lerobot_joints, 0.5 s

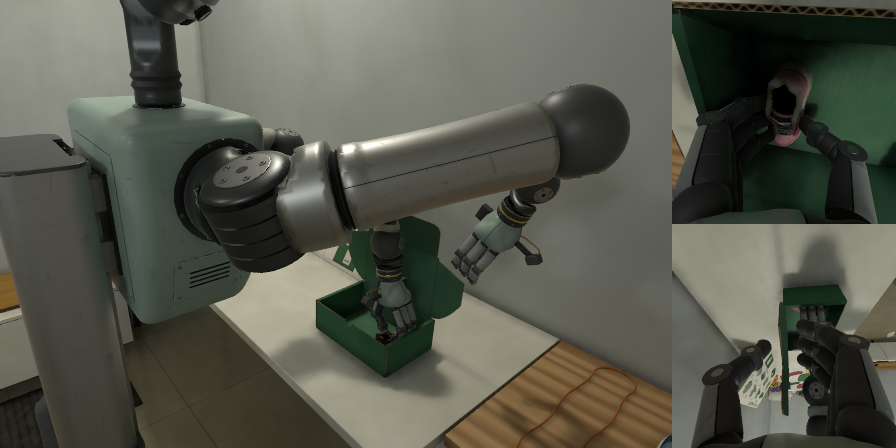R joints 113 40 -123 88 -51 34 -37, 608 -185 264, 1 42 -91, -100 -3 -2, 29, tips 0 -24 145, 23 23 146, 0 23 146, -23 23 146. L joints 81 7 -109 75 -59 0 71, 532 -45 44, -1 -18 -98, -3 98 -18, 32, tips 0 26 144, 23 -25 146, 0 -24 146, -23 -17 146. Torso joints 808. Base. Camera -161 -653 702, 59 71 -38, 78 -63 2
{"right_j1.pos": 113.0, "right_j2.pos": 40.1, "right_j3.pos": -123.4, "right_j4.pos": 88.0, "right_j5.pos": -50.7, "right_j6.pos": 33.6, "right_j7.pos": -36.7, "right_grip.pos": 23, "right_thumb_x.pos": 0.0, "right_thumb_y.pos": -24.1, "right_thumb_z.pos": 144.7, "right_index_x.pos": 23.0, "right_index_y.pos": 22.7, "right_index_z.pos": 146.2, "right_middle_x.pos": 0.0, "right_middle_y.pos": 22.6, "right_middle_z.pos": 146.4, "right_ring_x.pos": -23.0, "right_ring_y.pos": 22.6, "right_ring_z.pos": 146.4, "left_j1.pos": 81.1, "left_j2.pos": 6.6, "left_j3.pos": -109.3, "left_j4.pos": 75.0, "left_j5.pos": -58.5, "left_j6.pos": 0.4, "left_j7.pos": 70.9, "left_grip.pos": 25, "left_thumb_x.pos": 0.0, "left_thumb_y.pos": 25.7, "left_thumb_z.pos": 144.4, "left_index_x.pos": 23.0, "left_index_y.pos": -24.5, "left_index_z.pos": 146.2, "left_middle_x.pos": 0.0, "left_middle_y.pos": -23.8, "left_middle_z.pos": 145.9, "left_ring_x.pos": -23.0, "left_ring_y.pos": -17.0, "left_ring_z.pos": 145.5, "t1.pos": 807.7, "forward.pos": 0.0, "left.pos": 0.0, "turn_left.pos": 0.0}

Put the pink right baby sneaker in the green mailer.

{"right_j1.pos": 112.9, "right_j2.pos": 39.9, "right_j3.pos": -123.4, "right_j4.pos": 87.5, "right_j5.pos": -50.6, "right_j6.pos": 33.9, "right_j7.pos": -36.8, "right_grip.pos": 23, "right_thumb_x.pos": 0.0, "right_thumb_y.pos": -24.6, "right_thumb_z.pos": 144.8, "right_index_x.pos": 23.0, "right_index_y.pos": 23.1, "right_index_z.pos": 146.3, "right_middle_x.pos": 0.0, "right_middle_y.pos": 22.9, "right_middle_z.pos": 146.5, "right_ring_x.pos": -23.0, "right_ring_y.pos": 22.9, "right_ring_z.pos": 146.5, "left_j1.pos": 80.5, "left_j2.pos": 6.4, "left_j3.pos": -109.6, "left_j4.pos": 74.0, "left_j5.pos": -58.0, "left_j6.pos": 0.3, "left_j7.pos": 70.2, "left_grip.pos": 13, "left_thumb_x.pos": 0.0, "left_thumb_y.pos": 18.8, "left_thumb_z.pos": 142.6, "left_index_x.pos": 23.0, "left_index_y.pos": -19.4, "left_index_z.pos": 144.8, "left_middle_x.pos": 0.0, "left_middle_y.pos": -20.5, "left_middle_z.pos": 145.2, "left_ring_x.pos": -23.0, "left_ring_y.pos": -16.9, "left_ring_z.pos": 145.7, "t1.pos": 807.4, "forward.pos": 0.0, "left.pos": 0.0, "turn_left.pos": 0.0}
